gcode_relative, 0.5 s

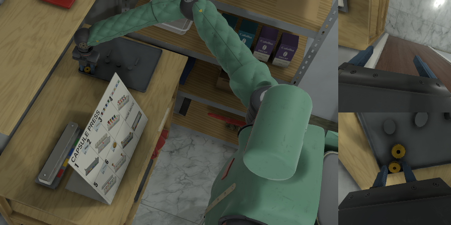R 839 -577 23, 0 0 -100, -100 0 0, 40. L 888 231 208, 0 0 -100, 0 100 0, 110. Base. Camera 287 568 1635, 7 -54 -84, -96 -27 10

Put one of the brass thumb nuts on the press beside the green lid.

T1 G91 G1 X0.6 Y0.2 Z-3.7 A0.0 B0.0 C0.0 S0.2
